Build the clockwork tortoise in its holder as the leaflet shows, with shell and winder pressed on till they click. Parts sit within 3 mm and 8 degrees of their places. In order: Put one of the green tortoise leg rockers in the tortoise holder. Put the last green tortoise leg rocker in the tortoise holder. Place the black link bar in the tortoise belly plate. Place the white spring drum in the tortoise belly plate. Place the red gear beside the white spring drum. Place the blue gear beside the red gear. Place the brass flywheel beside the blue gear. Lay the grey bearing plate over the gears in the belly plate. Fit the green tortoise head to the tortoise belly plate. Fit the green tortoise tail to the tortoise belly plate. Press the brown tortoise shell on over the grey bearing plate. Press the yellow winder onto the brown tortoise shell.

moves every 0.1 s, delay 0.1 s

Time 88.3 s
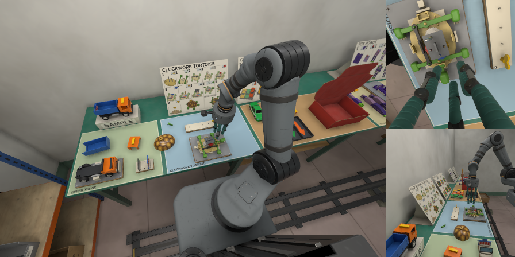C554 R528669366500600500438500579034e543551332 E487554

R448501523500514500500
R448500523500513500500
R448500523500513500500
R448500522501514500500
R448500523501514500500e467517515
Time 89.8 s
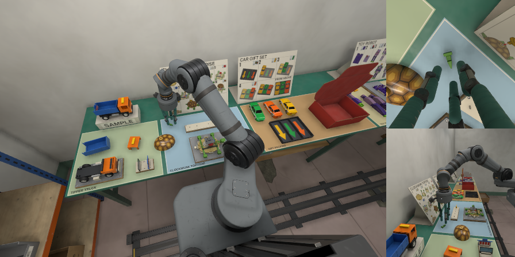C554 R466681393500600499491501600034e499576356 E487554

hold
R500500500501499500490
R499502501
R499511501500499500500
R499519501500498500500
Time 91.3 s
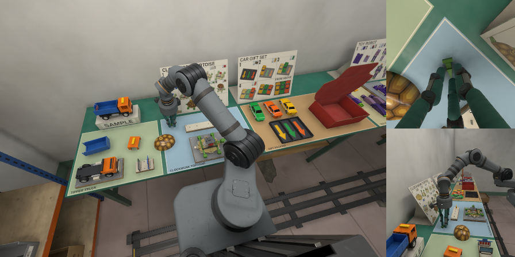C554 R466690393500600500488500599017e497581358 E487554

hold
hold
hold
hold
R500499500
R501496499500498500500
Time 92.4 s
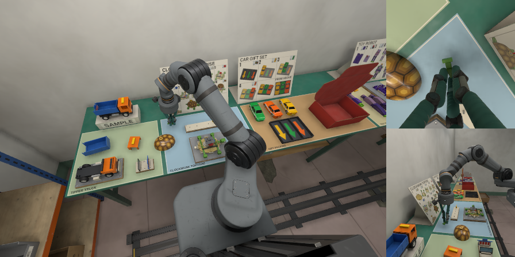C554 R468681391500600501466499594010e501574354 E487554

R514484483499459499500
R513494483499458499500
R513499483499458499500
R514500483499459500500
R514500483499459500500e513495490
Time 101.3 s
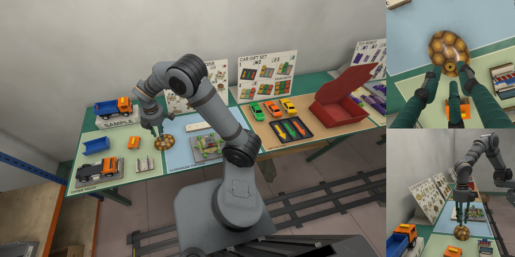C554 R454671362500600500559500419034e494563337 E487554

R500517500
R500511500
hold
hold
hold
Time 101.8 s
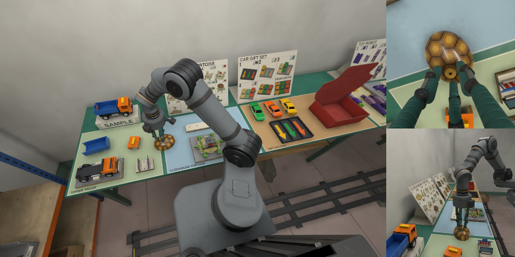C554 R454678362500600500559500419034e492566338 E487554

R500500500500500500479
hold
hold
hold
hold
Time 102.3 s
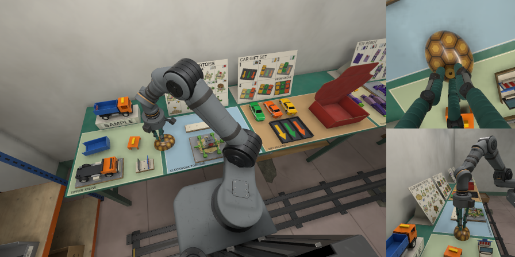C554 R454678362500600500559500419020e492566338 E487554

hold
hold
hold
R500498500500500500490
R501495500
R507485499
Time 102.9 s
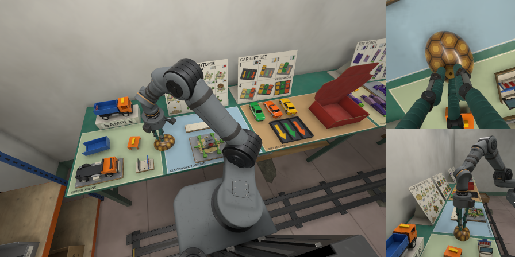C554 R454677362500600500559500419019e492566338 E487554

R517473498500501500500
R532462497500503500500
R548457495499505500500
R557458494499505499500
R562464494499506499500
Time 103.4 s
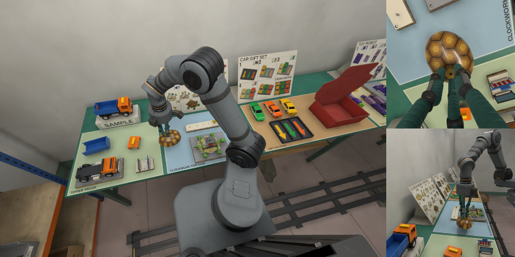C554 R470660360499600501555502416019e514551330 E487554

R563476493499506499500
R563488493499506499500
R562496494499505498500
R560500494499505498500
R552503495499505499500
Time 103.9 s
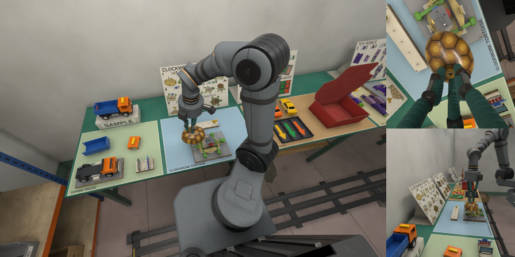C554 R499651357499600501547501412019e535544322 E487554

R539507496499504499500
R524514498500502499500
R510522499500501499500
R502523500e495508511
R500516500
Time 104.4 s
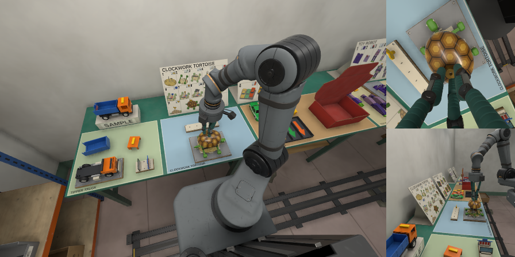C554 R518658355500600500542500409019e543544321 E487554

R501508499
hold
hold
hold
hold
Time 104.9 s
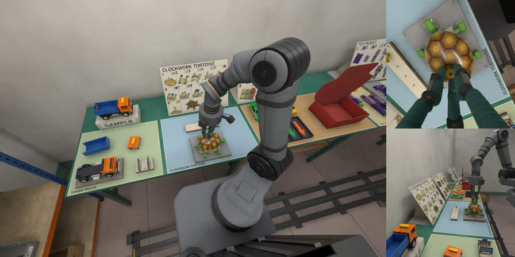C554 R518662355500600500542500409019e543546322 E487554

R500501500
R500503500
R501505500
R501506500
R500506500
R500505500
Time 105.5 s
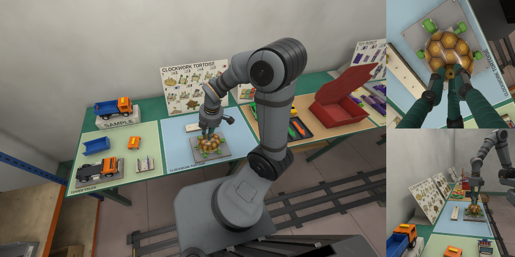C554 R518664355500600500542500409019e541546324 E487554

R500505500
R500505500
R500506500
R500506500
R500504500
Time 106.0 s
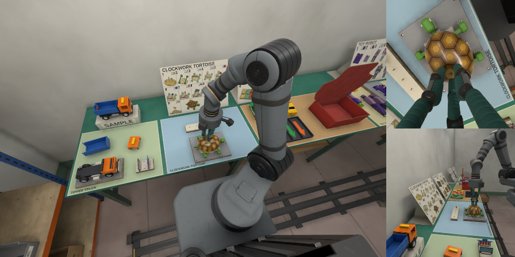C554 R518667355500600500542500409019e540547325 E487554

hold
hold
R500500500
R500502500
R500503500
R500503500
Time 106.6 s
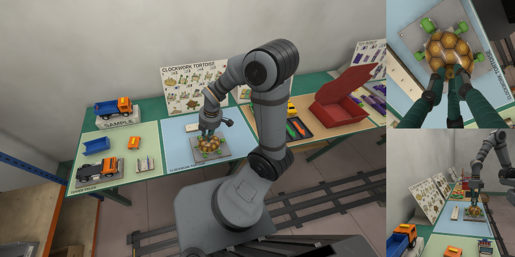C554 R518668355500600500542500409019e540548326 E487554

R500504500
R500505500
R500507500
R500508500
R500509500
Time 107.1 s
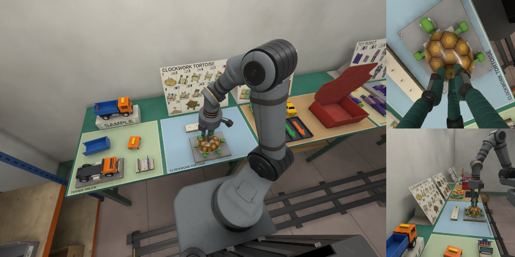C554 R518669356500600500542501409019e539548327 E487554

R501510499
R500511499
R500500500
hold
hold
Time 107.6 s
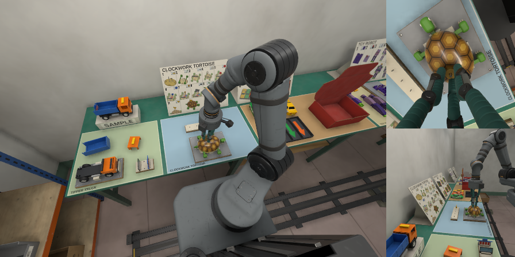C555 R518668355500600500542500409019e540548326 E487554

hold
R500500500
hold
R500500500500500500510
R500500500500500500507
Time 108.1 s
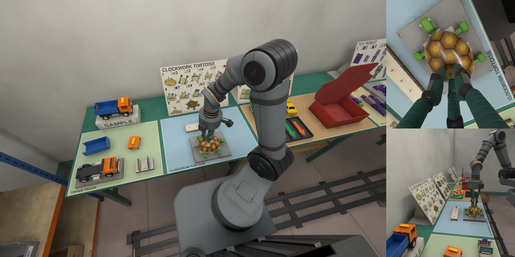C554 R518669355500600500542500409021e540548326 E487554

hold
R500500500
R500499500
R500495499
R500490500
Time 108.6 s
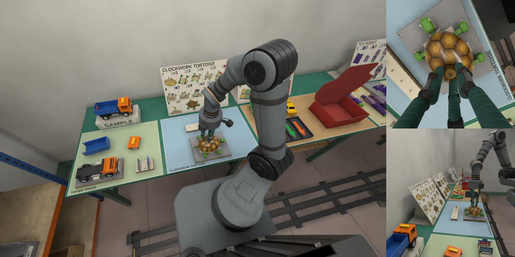C554 R518668355500600500542500409026e540548326 E487554

R501485501
R502487505500504500500
R505492512500511500500
R509497522500520500500
R513500532500529500500
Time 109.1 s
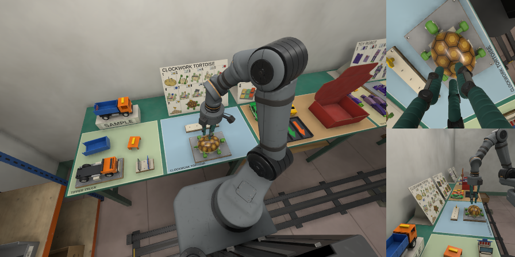C554 R520662360499600500527500404026e543546325 E487554

R516501539500536500500
R518500542500539499500
R518502544500539499500
R518507544501539499500
R517515541501537500500
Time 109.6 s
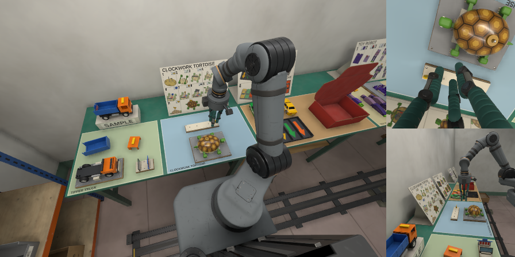C554 R529664382500600499458499409026e544552340 E487554

R515523536501533500500
R511524527501525500500
R506517516502514499500
R502509507502506499500
R500503502
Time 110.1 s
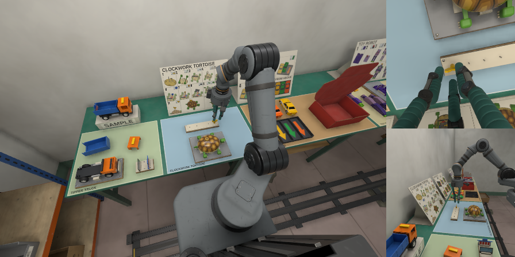C554 R534673394500600499427500432026e544561351 E487554

hold
hold
R498503501500501500500
R496507502
R496515502
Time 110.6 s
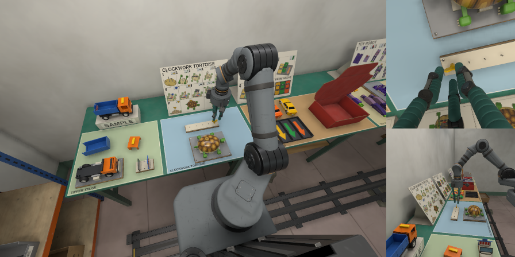C554 R534674395500600500426500433026e544561352 E487554

R499520500
R500517499
R501511500
R500505500
hold
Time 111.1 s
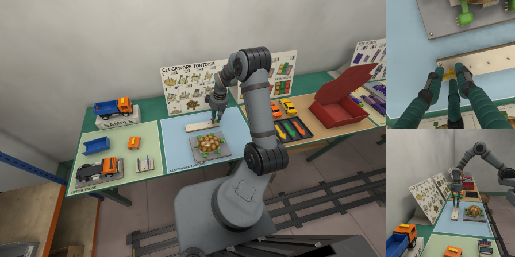C554 R533682395500600500426500433026e543565355 E487554

hold
hold
R500500500500500500480
hold
hold
hold
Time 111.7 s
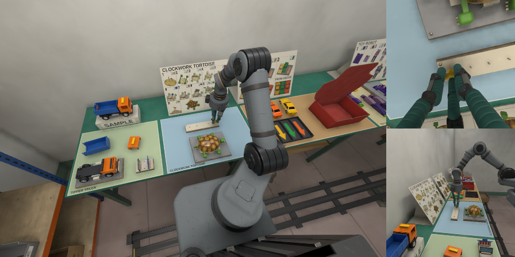C554 R533682395500600500426500433011e543565356 E487554

hold
hold
hold
hold
R500498500
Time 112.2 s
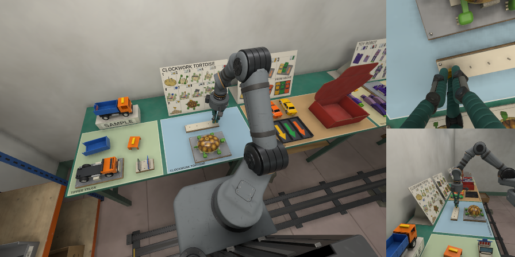C554 R533682395500600500426500433009e543565356 E487554

R500494500
R499485498
R498473494
R494463484
R489457470500499500500
